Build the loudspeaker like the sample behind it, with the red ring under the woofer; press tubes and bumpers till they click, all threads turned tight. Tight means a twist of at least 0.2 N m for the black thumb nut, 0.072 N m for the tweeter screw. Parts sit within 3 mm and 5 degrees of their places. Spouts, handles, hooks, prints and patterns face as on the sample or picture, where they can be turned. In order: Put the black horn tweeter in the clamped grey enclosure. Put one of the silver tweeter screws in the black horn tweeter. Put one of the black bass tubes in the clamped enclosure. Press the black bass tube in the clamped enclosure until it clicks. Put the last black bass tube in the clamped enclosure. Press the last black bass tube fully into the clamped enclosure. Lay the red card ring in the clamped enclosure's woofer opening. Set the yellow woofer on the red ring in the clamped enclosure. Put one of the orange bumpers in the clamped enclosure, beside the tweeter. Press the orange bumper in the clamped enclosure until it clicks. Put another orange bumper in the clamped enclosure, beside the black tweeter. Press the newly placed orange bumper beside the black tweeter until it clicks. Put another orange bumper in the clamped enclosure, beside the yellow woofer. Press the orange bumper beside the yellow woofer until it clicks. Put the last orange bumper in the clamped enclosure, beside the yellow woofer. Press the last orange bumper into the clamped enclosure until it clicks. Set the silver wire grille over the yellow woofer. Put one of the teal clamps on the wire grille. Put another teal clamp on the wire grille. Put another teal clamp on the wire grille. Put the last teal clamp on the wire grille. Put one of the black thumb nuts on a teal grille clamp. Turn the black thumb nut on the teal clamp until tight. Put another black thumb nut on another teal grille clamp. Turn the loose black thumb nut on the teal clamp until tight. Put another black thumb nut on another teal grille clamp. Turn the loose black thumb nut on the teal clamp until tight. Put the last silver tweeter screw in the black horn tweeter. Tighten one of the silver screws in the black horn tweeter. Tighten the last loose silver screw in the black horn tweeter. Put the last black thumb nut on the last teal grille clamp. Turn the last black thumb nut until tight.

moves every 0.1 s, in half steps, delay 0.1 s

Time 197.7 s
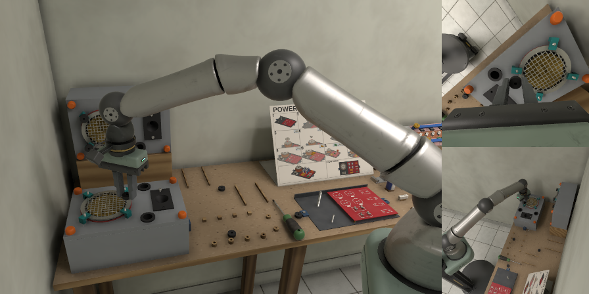C527 R446624422500600500404500526023e531541412

R497520497
R500510500
hold
hold
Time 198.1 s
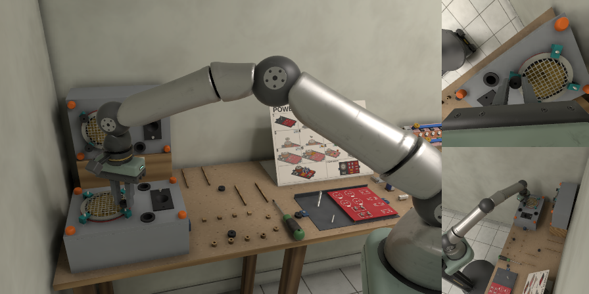C527 R445628421500600500403500524023e531542412

R500506500
R501510501
R501512501
R500510500
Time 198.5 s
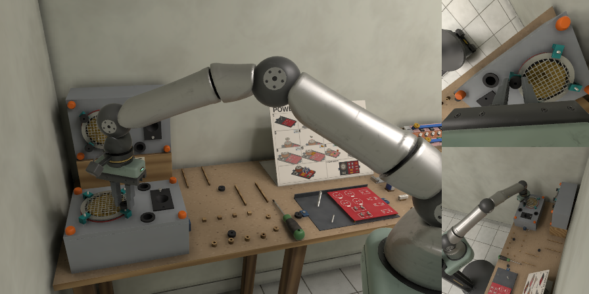C527 R445629421500600500403500524023e531542412

R500508500
hold
hold
hold
R501502501500544500500
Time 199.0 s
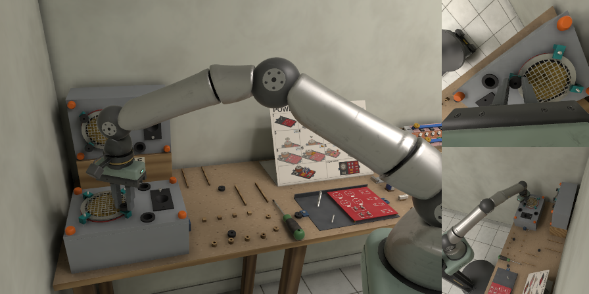C527 R445630421500600500403500524023e530543412

R501502501500588500500
R501502501500602500500
R501502501500604500500
R501502501500604500500
